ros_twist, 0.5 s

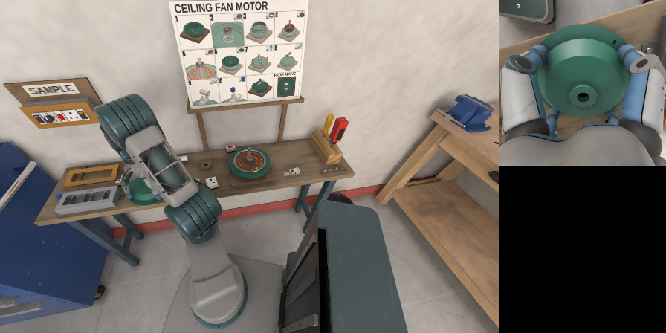R 495 -331 20, 0 -1 -100, 80 -59 1, 154, tips 0 -86 157, 87 0 157, 0 87 157, -86 0 157. Base. Head -78 48. Camera -44 86 706, 14 -66 -74, -98 -21 0

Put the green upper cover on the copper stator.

twist: {linear: {x: -0.065, y: 0.005, z: 0.103}, angular: {x: -0.04, y: -0.02, z: 0.00}}
gripper: {position: 0.139}
thumb: {thumb_x: 0.000, thumb_y: 0.000, thumb_z: 0.000}
index: {index_x: 0.000, index_y: 0.000, index_z: 0.000}
middle: {middle_x: 0.000, middle_y: 0.000, middle_z: 0.000}
ring: {ring_x: 0.000, ring_y: 0.000, ring_z: 0.000}
cmd_vel: {linear: {x: 0.000, y: 0.000}, angular: {z: 0.000}}
head: {pan: 0.00, tilt: 0.00}
